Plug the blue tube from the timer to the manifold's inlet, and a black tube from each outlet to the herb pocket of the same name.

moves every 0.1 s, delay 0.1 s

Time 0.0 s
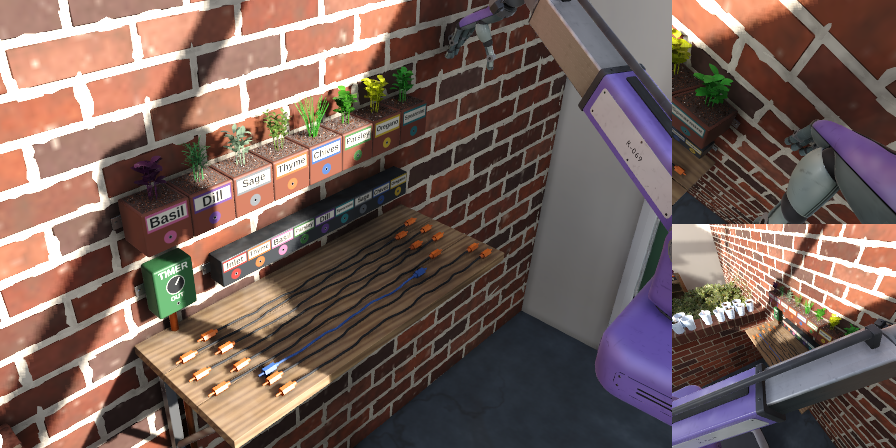C532 R579624630500600500427500569093t515490622i521603619m504605623r487605619l472601598e609584593

R501499499
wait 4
B500502500
B499510500
R500499499 B497522500
B496528500
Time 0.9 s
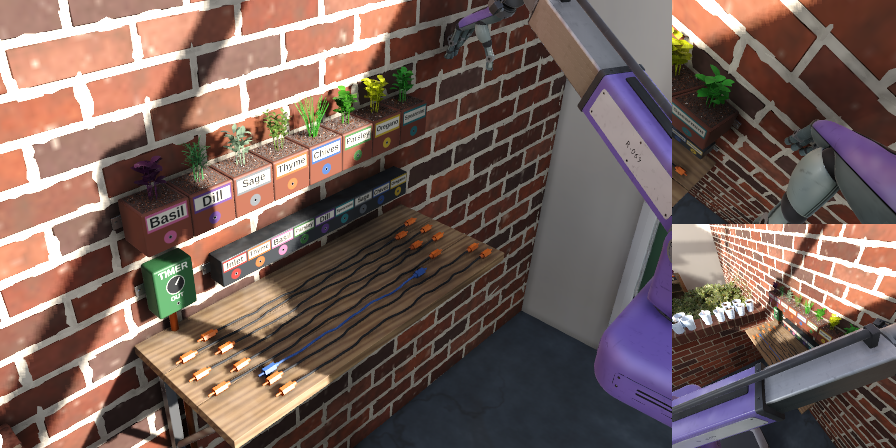C532 R578624630500600500427500569093t515490622i521603619m504605623r487605619l472601598e608584592

B497524500
hold
hold
B500500500
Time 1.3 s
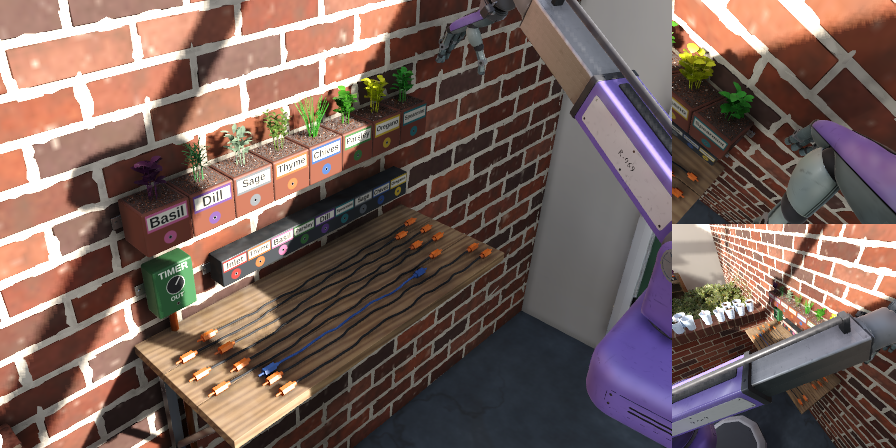C532 R572624621500600500427500569093t515490622i521603619m504605623r487605619l472601598e603584584

B499502500
B499504500
B499505500
B499506500
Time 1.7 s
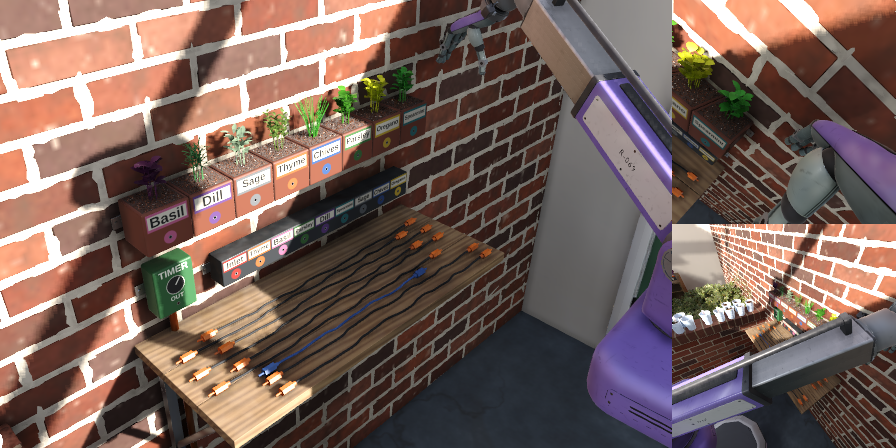C532 R572624621500600500427500569093t515490622i521603619m504605623r487605619l472601598e603584584

B499507500
B499508500
B499509500
B499509500
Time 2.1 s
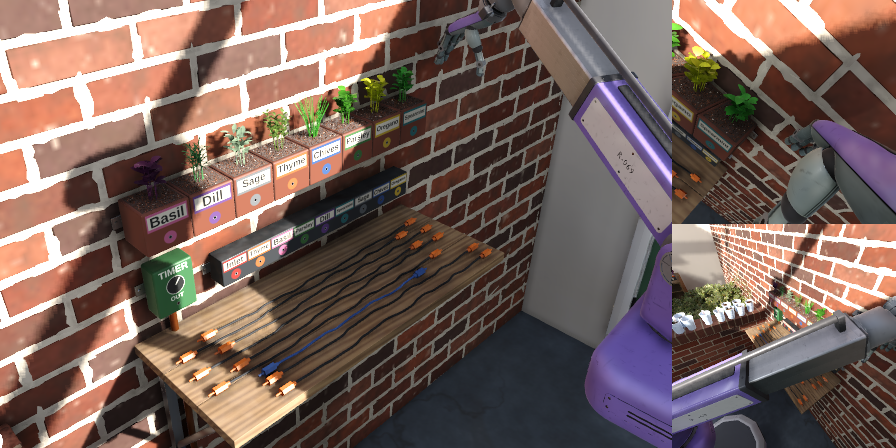C532 R570624619500600500427500569093t515490622i521603619m504605623r487605619l472601598e601584581

B499509500
B499510501
B499511501
B499511500
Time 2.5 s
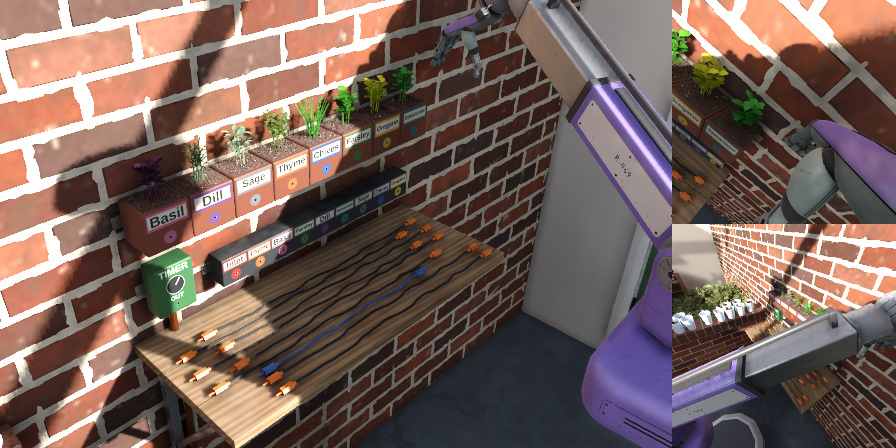C532 R568624615500600500427500569093t515490622i521603619m504605623r487605619l472601598e599584578

B498511500
B498511500
B499511500
B499511500
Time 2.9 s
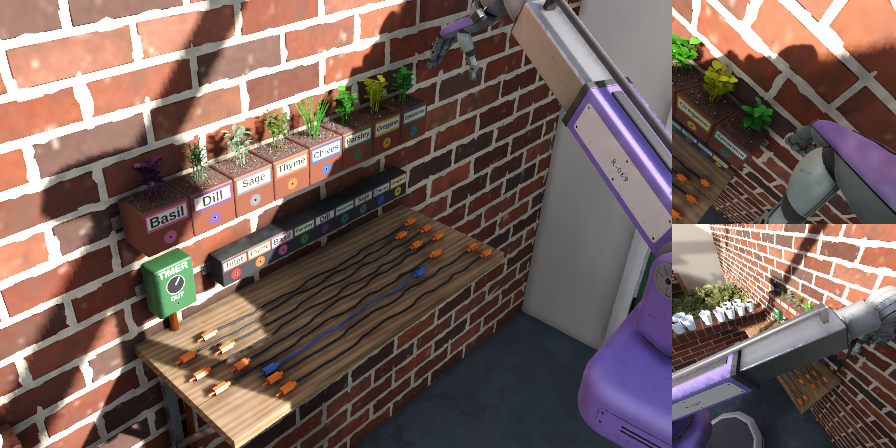C532 R565624611500600500427500569093t515490622i521603619m504605623r487605619l472601598e596584574

B499511500
B498510500
B499510500
B499509500
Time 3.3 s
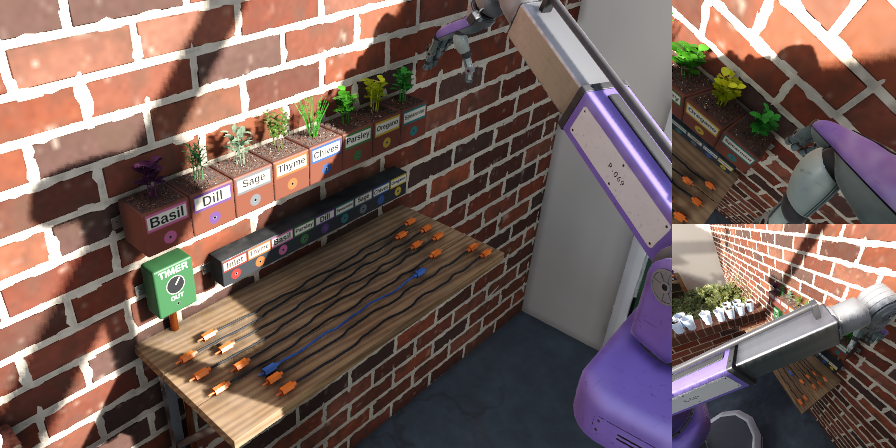C532 R562624608500600500427500569093t515490622i521603619m504605623r487605619l472601598e593584571

B499509500
B499508500
B499507500
B499506500
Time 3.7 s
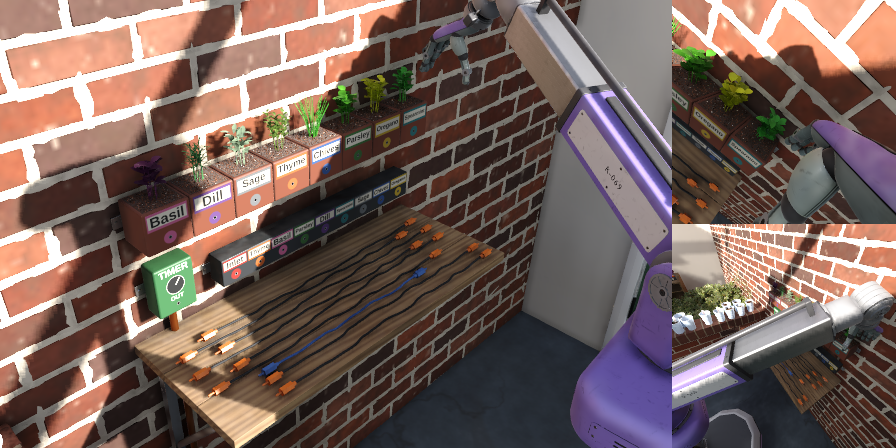C532 R560624605500600500427500569093t515490622i521603619m504605623r487605619l472601598e591584568

B499505500
B499504500
B499504500
hold
